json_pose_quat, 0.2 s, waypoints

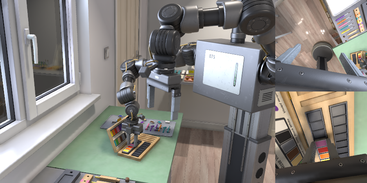R 380 -357 40, 0 0 -100, -52 85 0, 30. L 598 177 457, 0 0 -100, 0 -100 0, 110. Base. Camera 1089 809 756, -51 -81 -29, -85 53 2
{"right": {"position": [0.380, -0.357, 0.040], "rotation": [0.000, 0.269, -0.963, -0.001], "gripper": 0.030}, "left": {"position": [0.598, 0.177, 0.457], "rotation": [0.000, -1.000, 0.000, 0.000], "gripper": 0.110}, "base": [0.000, 0.000, 0.000]}

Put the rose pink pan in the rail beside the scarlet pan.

{"right": {"position": [0.381, -0.357, 0.038], "rotation": [0.000, 0.274, -0.962, -0.001], "gripper": 0.027}, "left": {"position": [0.598, 0.178, 0.457]}}
